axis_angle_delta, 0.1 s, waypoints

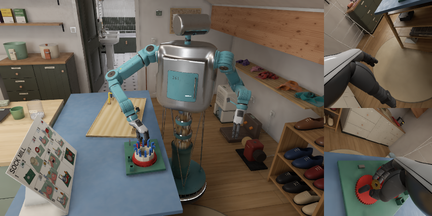R 457 -135 60, 0 -1 -100, 36 93 0, 24, tips 13 26 124, 24 65 125, 6 66 125. L 191 365 90, -14 -3 -99, -99 -5 14, 96, tips 15 12 123, 21 -106 124, 4 -106 125. Base. Camera 1375 311 794, -84 -30 -45, -34 94 1

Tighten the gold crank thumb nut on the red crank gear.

right position: 0.0 0.0 -0.1; rotation: 0.00 0.00 1.00 37.1; gripper: 2.6; thumb: 0.1 -0.1 -0.1; index: 0.0 0.0 0.0; middle: 0.0 0.1 -0.1
left position: 0.0 0.0 0.0
base: 0.0 0.0 0.0
